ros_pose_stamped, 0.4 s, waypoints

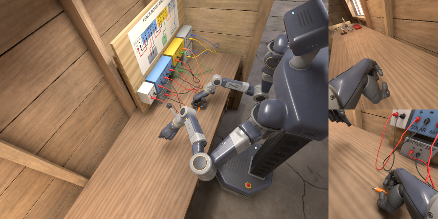R 442 -33 14, -13 42 -90, 96 30 0, 10, tips 17 29 106, 18 65 108, 7 43 74, -10 40 66, -22 39 59. L 553 279 114, 42 -13 -90, -30 -95 0, 10, tips 18 -29 106, 17 -65 108, 7 -43 74, -10 -40 66, -21 -39 59. Base. Camera 202 652 1047, 37 -46 -81, -89 -43 -16
right_pose: {position: {x: 0.4419, y: -0.0334, z: 0.0138}, orientation: {x: -0.578, y: -0.785, z: -0.134, w: 0.180}}
right_gripper: {position: 0.0102}
right_thumb: {thumb_x: 0.0172, thumb_y: 0.0290, thumb_z: 0.1060}
right_index: {index_x: 0.0177, index_y: 0.0650, index_z: 0.1077}
right_middle: {middle_x: 0.0067, middle_y: 0.0435, middle_z: 0.0740}
right_ring: {ring_x: -0.0098, ring_y: 0.0400, ring_z: 0.0657}
right_little: {little_x: -0.0216, little_y: 0.0393, little_z: 0.0591}
left_pose: {position: {x: 0.5533, y: 0.2786, z: 0.1142}, orientation: {x: 0.963, y: -0.148, z: 0.222, w: 0.035}}
left_gripper: {position: 0.0102}
left_thumb: {thumb_x: 0.0178, thumb_y: -0.0290, thumb_z: 0.1062}
left_index: {index_x: 0.0175, index_y: -0.0649, index_z: 0.1078}
left_middle: {middle_x: 0.0067, middle_y: -0.0435, middle_z: 0.0745}
left_ring: {ring_x: -0.0097, ring_y: -0.0404, ring_z: 0.0659}
left_little: {little_x: -0.0209, little_y: -0.0388, little_z: 0.0594}
base: {forward: 0.0000, left: 0.0000, turn_left: 0.000}

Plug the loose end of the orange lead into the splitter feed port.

right_pose: {position: {x: 0.4426, y: -0.0331, z: -0.0026}, orientation: {x: -0.578, y: -0.784, z: -0.134, w: 0.180}}
right_gripper: {position: 0.0106}
right_thumb: {thumb_x: 0.0173, thumb_y: 0.0291, thumb_z: 0.1060}
right_index: {index_x: 0.0169, index_y: 0.0651, index_z: 0.1079}
right_middle: {middle_x: 0.0067, middle_y: 0.0435, middle_z: 0.0742}
right_ring: {ring_x: -0.0099, ring_y: 0.0399, ring_z: 0.0657}
right_little: {little_x: -0.0214, little_y: 0.0393, little_z: 0.0585}
left_pose: {position: {x: 0.5535, y: 0.2785, z: 0.1141}, orientation: {x: 0.963, y: -0.148, z: 0.222, w: 0.035}}
left_gripper: {position: 0.0104}
left_thumb: {thumb_x: 0.0177, thumb_y: -0.0293, thumb_z: 0.1057}
left_index: {index_x: 0.0174, index_y: -0.0647, index_z: 0.1078}
left_middle: {middle_x: 0.0067, middle_y: -0.0436, middle_z: 0.0747}
left_ring: {ring_x: -0.0097, ring_y: -0.0403, ring_z: 0.0653}
left_little: {little_x: -0.0208, little_y: -0.0387, little_z: 0.0585}
base: {forward: -0.0001, left: 0.0000, turn_left: 0.000}
